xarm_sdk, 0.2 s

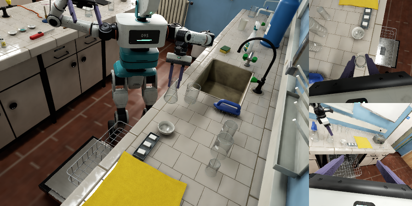R 296 -350 1310, 84 16 -52, 34 -90 27, 128. L 582 64 1081, 35 -15 -93, -41 -91 0, 38. Camera 1470 -378 1766, -71 28 -64, 27 96 12
right.set_servo_cartesian([296.5, -349.8, 1310.5, 152.8, -53.9, 43.1])
right.set_gripper_position(850)
left.set_servo_cartesian([581.5, 64.4, 1080.9, -179.8, -22.2, -24.6])
left.set_gripper_position(249)

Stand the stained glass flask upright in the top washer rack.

right.set_servo_cartesian([296.3, -349.8, 1310.5, 152.8, -53.9, 43.1])
left.set_servo_cartesian([552.6, 17.8, 1080.9, -179.8, -22.2, -29.6])
left.set_gripper_position(184)
